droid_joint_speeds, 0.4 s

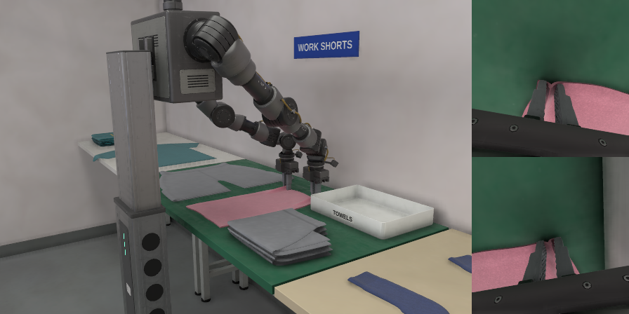R joints 45 -11 -19 18 -13 -62 33, 594 -79 16, 1 0 -100, 0 -100 0, 14. L joints 37 -9 -15 34 -7 -71 24, 587 107 15, 0 0 -100, 0 -100 0, 14. Torso joints 945. Base. Camera -533 -1414 566, 48 85 -21, 87 -50 -3

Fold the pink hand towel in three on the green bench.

[0.04, -0.08, 0.21, -0.14, 0.34, 0.05, -0.39, 0.94, -0.01, -0.01, -0.01, 0.01, 0.02, 0.01, 0.02, 0.95, 0.000, 0.000, 0.000, 0.000]
